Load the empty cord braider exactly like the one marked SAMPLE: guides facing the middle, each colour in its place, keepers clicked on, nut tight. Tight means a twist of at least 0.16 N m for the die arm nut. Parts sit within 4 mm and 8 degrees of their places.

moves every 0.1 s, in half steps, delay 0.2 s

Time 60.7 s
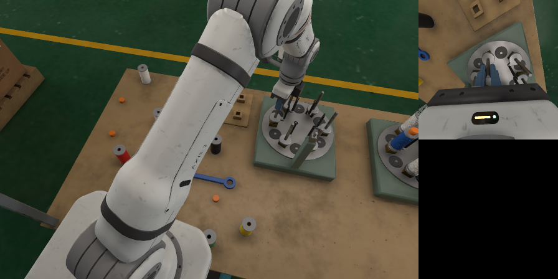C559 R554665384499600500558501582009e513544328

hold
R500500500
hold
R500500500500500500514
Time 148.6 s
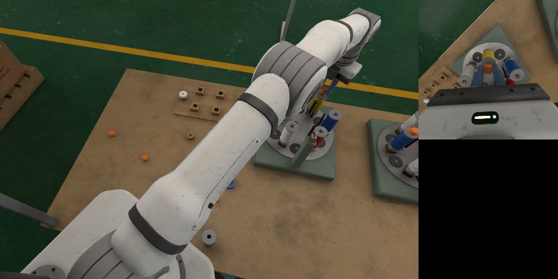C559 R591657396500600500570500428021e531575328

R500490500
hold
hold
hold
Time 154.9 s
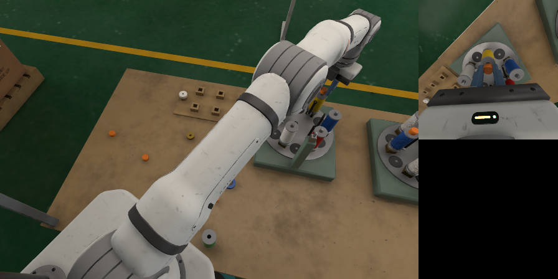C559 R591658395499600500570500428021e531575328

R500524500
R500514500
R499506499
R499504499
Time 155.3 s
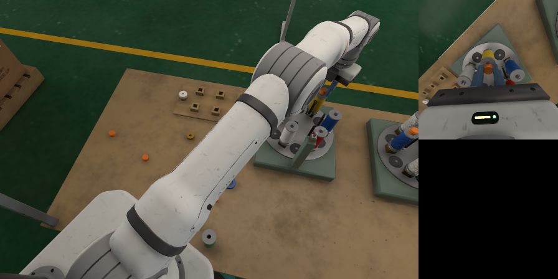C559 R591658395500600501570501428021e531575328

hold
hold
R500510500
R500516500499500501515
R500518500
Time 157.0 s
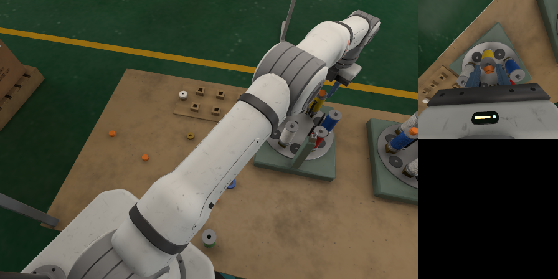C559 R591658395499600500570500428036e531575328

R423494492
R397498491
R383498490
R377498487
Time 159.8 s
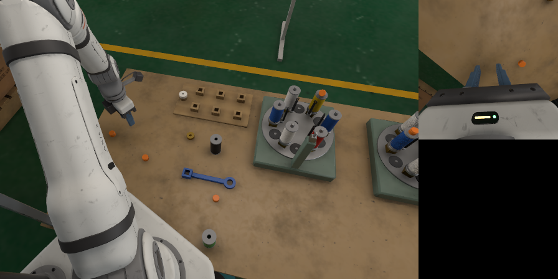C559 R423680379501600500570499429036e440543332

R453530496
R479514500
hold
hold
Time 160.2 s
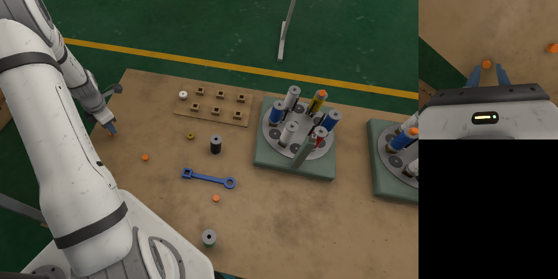C559 R406691377501600500570499429036e428552334

hold
hold
hold
R501520499
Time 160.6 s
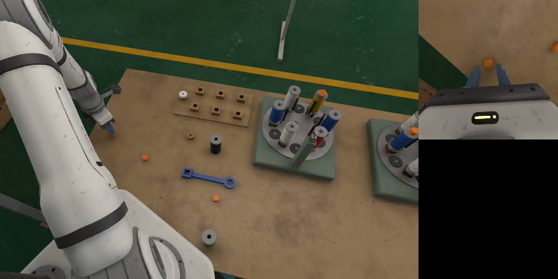C559 R405691378500600500570500429036e427553335

R503540500
R501542501
R500528500
R500512500
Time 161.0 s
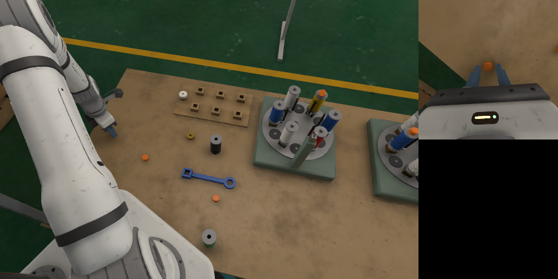C559 R406697377500600500570500429036e427556336

hold
R500500500
R501500499500500500464
hold
hold
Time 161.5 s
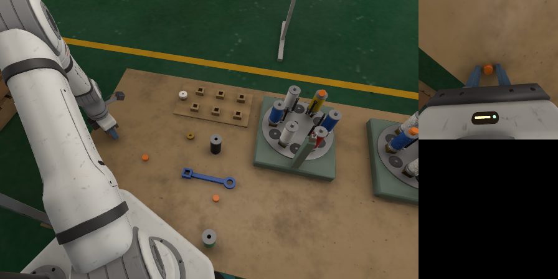C559 R406699378500600500570500429036e426559338

hold
hold
hold
hold
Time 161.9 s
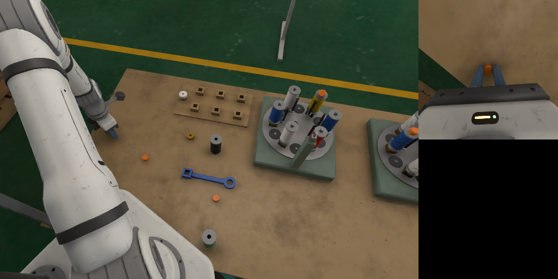C559 R406699378500600500570500429022e426559338

hold
R500490500
R500478500
R500466500
R504458499
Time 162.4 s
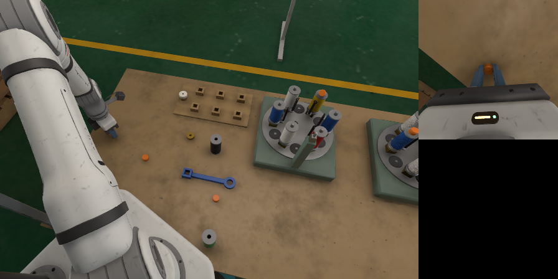C559 R406699378500600500570500429021e426558338

R522454504
R548454505
R580454511
R604454514
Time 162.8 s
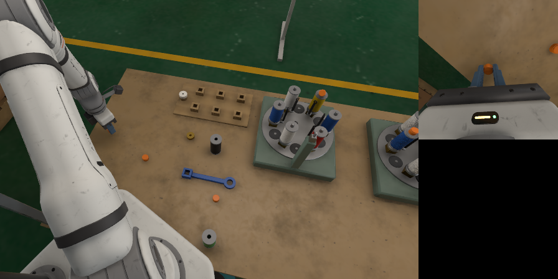C559 R408690378500600500570500429021e429552335

R618452517
R621452517
R624454517
R625454516
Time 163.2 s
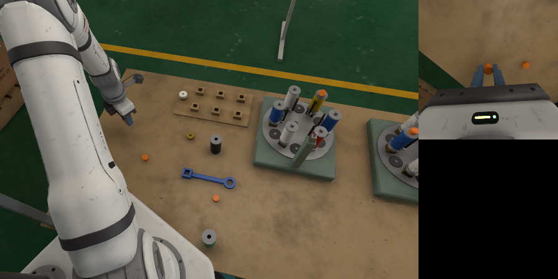C559 R428680381499600500570500429021e443543333

R625454516
R624454517
R624454517
R624454517
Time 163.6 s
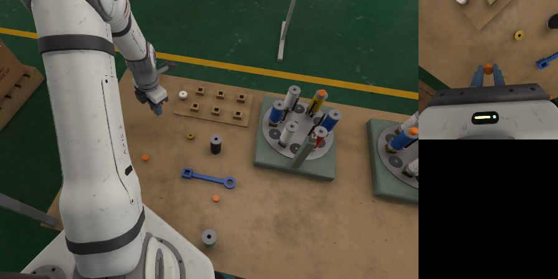C559 R455670384499600500570500429021e460536330

R624454517
R624454517
R624454517
R624454517
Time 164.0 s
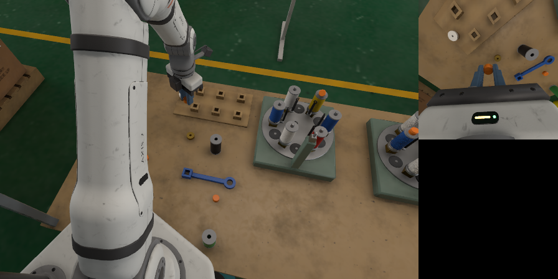C559 R482660388499600500570501429021e475532326

R622460516
R622468516
R624482517
R624494517
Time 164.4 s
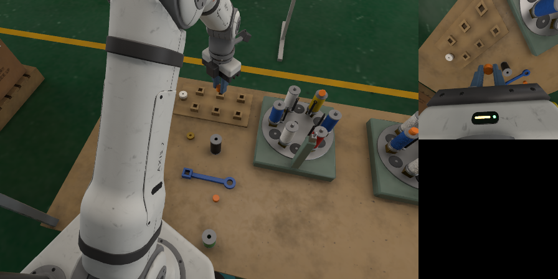C559 R508651392499600500570501429021e487532324

R624500517
R622500516
R622506516
R621514517
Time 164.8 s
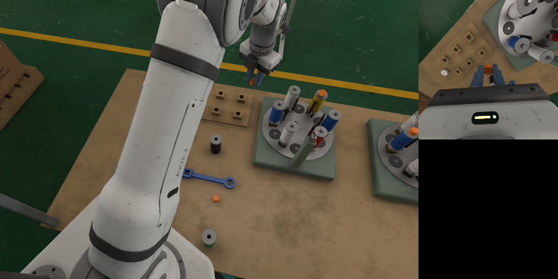C559 R535648396499600500570500429021e501539325

R608526515
R591532512
R561528507
R531518504
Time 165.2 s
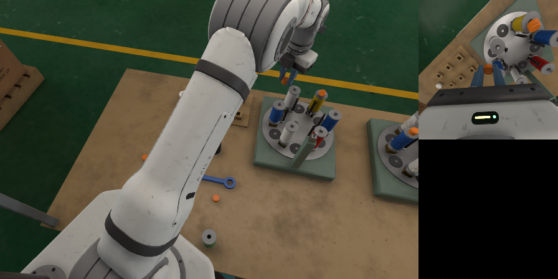C559 R560651399499600500570501429021e514553329

R510508502
hold
hold
hold
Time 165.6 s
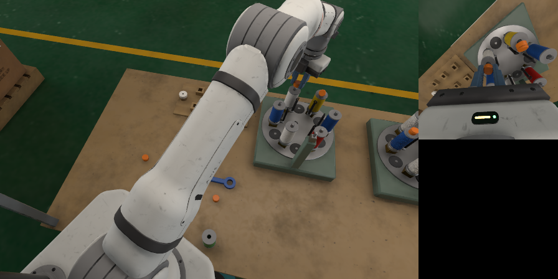C559 R569656400499600500570500429021e519561330

R500502500
R500506500
R500512500
R500514500
R500520500
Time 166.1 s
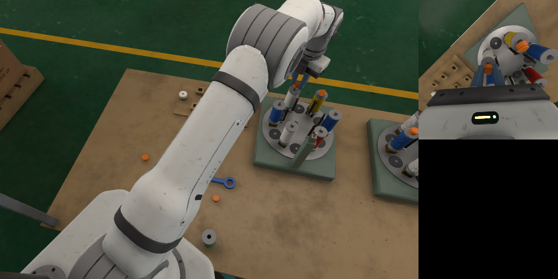C559 R569656400500600500570500429021e520561331

R500526500
R499518499
hold
R500496500
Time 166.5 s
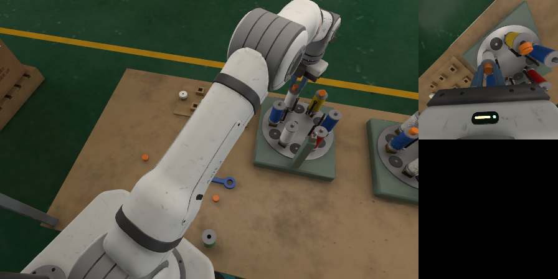C559 R569661401500600500570500429021e520564331

R500488500
R500486500
R499490499
hold
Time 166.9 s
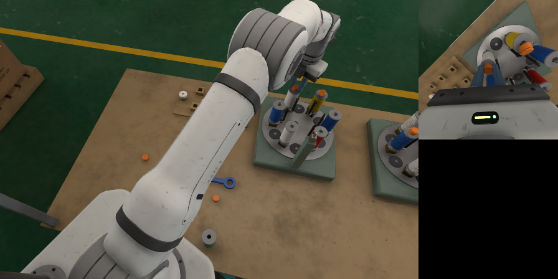C559 R569660401500600500570500429021e520563331

hold
hold
R500504500
R500510500500500500515
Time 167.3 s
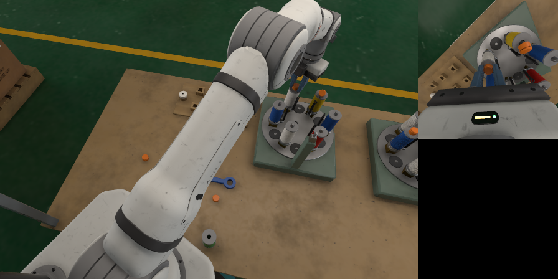C559 R569659400500600500570500429021e520563331

R500510500
hold
hold
hold
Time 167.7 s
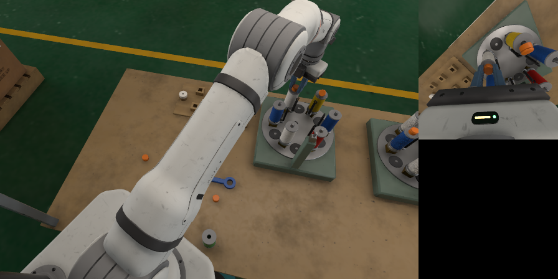C559 R569661401500600500570500429023e520564331

hold
hold
hold
R500484500
R499468499
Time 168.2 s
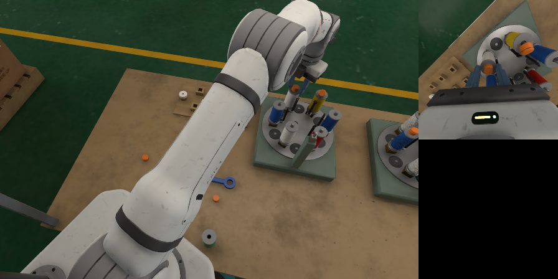C559 R569661400500600500570500429036e520564331

R492454497
R479450492
R451464482
R425482471
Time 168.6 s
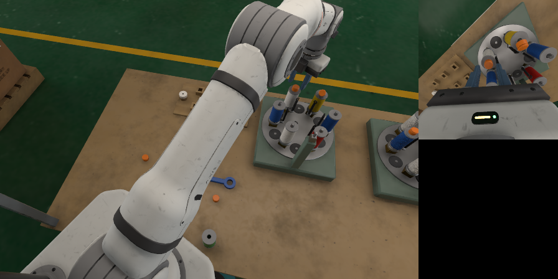C559 R569655400500600500570500429036e519560330

R400494464
R387498459
R382498456
R380498455
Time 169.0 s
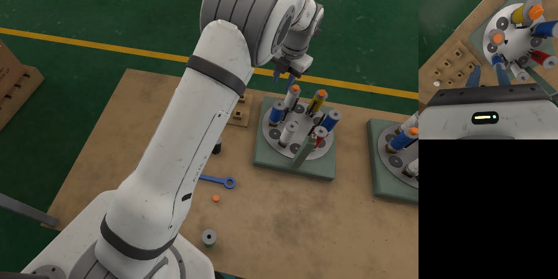C559 R551650394500600500570500429036e510546326

R379498456
R379502456
R382510456
R382520456
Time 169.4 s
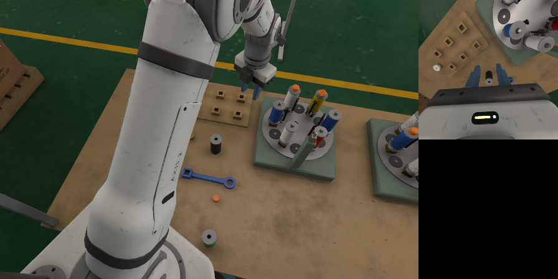C559 R525650384500600500570500429036e497532320

R380538457
R379554456
R379566456
R380568457
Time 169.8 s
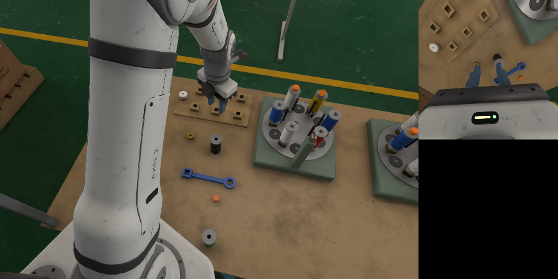C559 R499656374500600500570500429036e484526317

R382568456
R382568456
R380570457
R380568457
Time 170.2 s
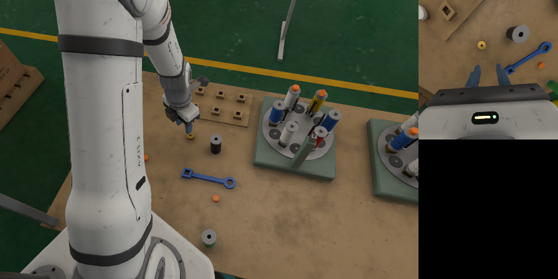C559 R473671365500600500570500429036e472528322

R387566459
R400562464
R426546475
R454530485
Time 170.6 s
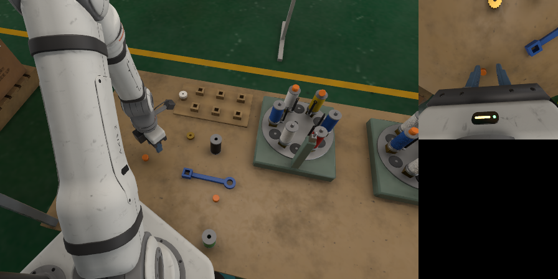C559 R449686356501600500570499429036e456536330

R480514493
hold
R500500500
hold
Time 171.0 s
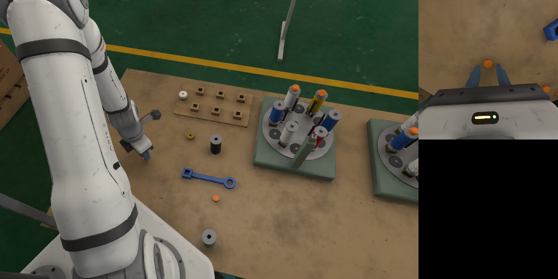C559 R440691353500600500570500429036e446542333

R500504500
R499520501
R499538501
R499538501
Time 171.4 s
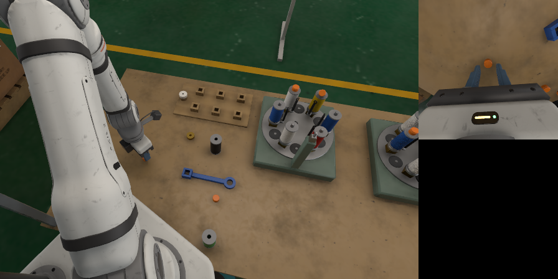C559 R440692353500600500570500429036e446542333

R500528500
R500514500
hold
hold
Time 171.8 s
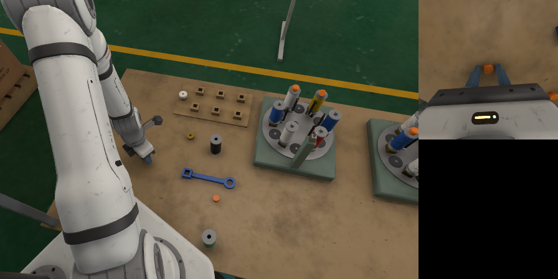C559 R440699353500600500570500429036e445548338

R501498499500500500464
hold
hold
hold
hold
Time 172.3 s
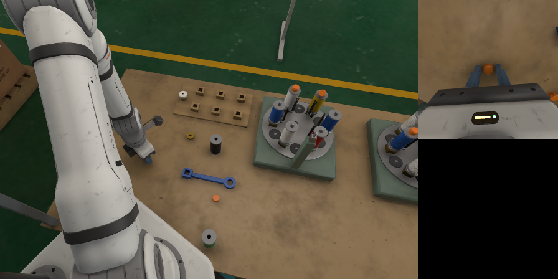C559 R440699353500600500570500429031e445549338

hold
hold
hold
R500486500
R500468500
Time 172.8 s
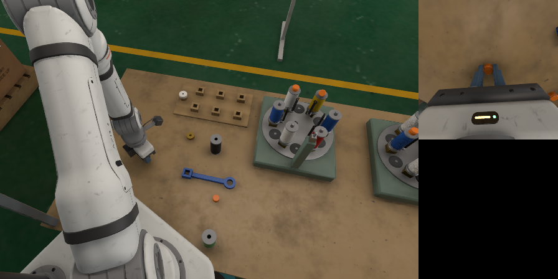C559 R440699353500600500570500429021e445549338

R500450500
R506438500
R524430503
R548430505
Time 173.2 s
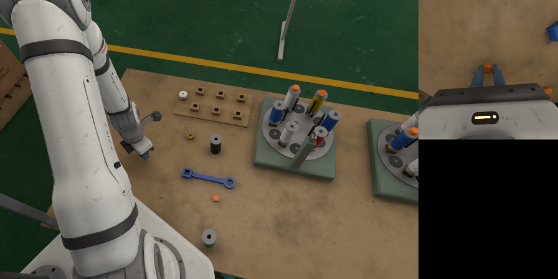C559 R440691353500600500570500429021e446543335

R580432511
R607432516
R622430516
R627430515
